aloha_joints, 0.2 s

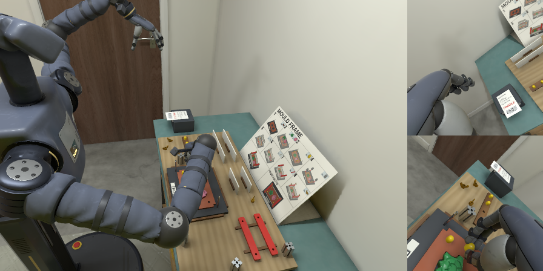R joints 71 20 -78 86 93 -61 -37, 507 55 115, 0 4 -100, -7 100 4, 5, tips 15 35 124, 25 56 125, 7 55 125, -10 43 56, -22 42 51. L joints 38 109 -2 108 108 -83 17, 385 451 450, 0 0 -100, -100 0 0, 96, tips 15 12 123, 21 -106 124, 4 -106 125, -13 -107 122, -28 -104 102. Torso joints 709. Base. Camera 328 -667 847, 23 75 -62, 97 -24 7
[0.656, 1.908, -0.038, 1.890, 1.885, -1.441, 0.292, 1.00, 0.015, 0.012, 0.123, 0.021, -0.106, 0.124, 0.004, -0.106, 0.125, -0.013, -0.107, 0.122, -0.028, -0.104, 0.102, 1.235, 0.357, -1.358, 1.497, 1.631, -1.060, -0.640, 0.05, 0.015, 0.035, 0.124, 0.025, 0.056, 0.125, 0.007, 0.055, 0.125, -0.010, 0.043, 0.056, -0.022, 0.042, 0.051, 0.709, 0.000, 0.000, 0.000]

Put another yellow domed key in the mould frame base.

[0.654, 1.909, -0.036, 1.890, 1.885, -1.441, 0.292, 1.00, 0.015, 0.012, 0.123, 0.021, -0.106, 0.124, 0.004, -0.106, 0.125, -0.013, -0.107, 0.122, -0.028, -0.104, 0.102, 1.228, 0.444, -1.329, 1.476, 1.812, -1.216, -0.984, 0.00, 0.017, 0.048, 0.120, 0.023, 0.049, 0.123, 0.006, 0.050, 0.123, -0.010, 0.043, 0.056, -0.021, 0.042, 0.051, 0.709, 0.000, 0.000, 0.000]
